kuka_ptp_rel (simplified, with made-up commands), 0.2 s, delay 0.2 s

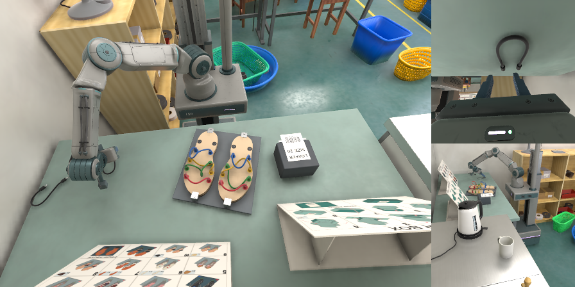R joints -121 -58 -138 81 -58 104 -19, 398 -379 841, -72 -17 -67, 24 -97 -1, 44. Torso joints 422. Camera 884 64 1516, -57 -2 -82, 8 99 -8

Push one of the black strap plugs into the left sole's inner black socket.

PTP_REL {A1 0.02, A2 -0.13, A3 -0.20, A4 0.52, A5 -0.36, A6 -0.43, A7 0.66}
GRIP(27.5)
